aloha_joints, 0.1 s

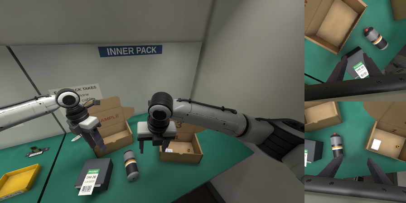R joints 82 10 -79 100 76 -94 74, 421 43 178, 14 10 -99, 23 -97 -7, 83. L joints 78 68 -78 108 95 -88 26, 416 305 155, -5 -16 -99, -22 -96 17, 54. Torso joints 399. Base. Camera 159 11 589, 84 11 -53, 13 -99 0
[1.357, 1.185, -1.355, 1.878, 1.657, -1.544, 0.461, 0.42, 1.426, 0.179, -1.386, 1.741, 1.320, -1.642, 1.297, 0.65, 0.399, 0.000, 0.000, 0.000]

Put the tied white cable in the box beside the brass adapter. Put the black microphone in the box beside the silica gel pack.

[1.321, 1.266, -1.349, 1.781, 1.656, -1.518, 0.232, 0.42, 1.413, 0.047, -1.472, 1.651, 1.252, -1.561, 1.196, 0.68, 0.399, 0.000, 0.000, 0.000]
